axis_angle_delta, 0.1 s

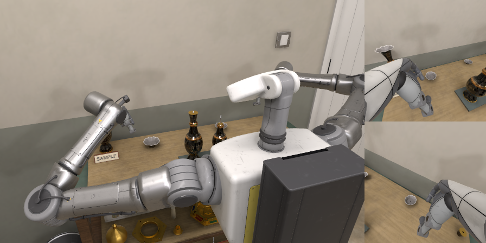R 681 -293 986, -6 34 -94, 98 17 0, 27, tips 15 21 122, 17 81 123, 7 47 80, -11 43 72. L 530 318 1035, 0 -50 -87, -100 0 0, 30, tips 14 -19 122, 16 -83 124, 7 -47 80, -11 -44 71. Base. Camera -466 381 1593, 85 -23 -48, -27 -96 -3

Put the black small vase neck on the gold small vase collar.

right position: 2.0 -4.8 -1.8; rotation: -0.66 -0.41 -0.63 0.4; gripper: 2.8; thumb: 0.0 0.0 0.0; index: -0.1 0.0 0.0; middle: 0.0 0.0 0.0; ring: 0.0 0.0 0.0
left position: 0.0 0.0 0.0; gripper: 3.0; thumb: -0.1 0.0 0.0; index: 0.0 0.0 0.0; middle: 0.0 0.0 0.0; ring: 0.0 0.0 -0.1
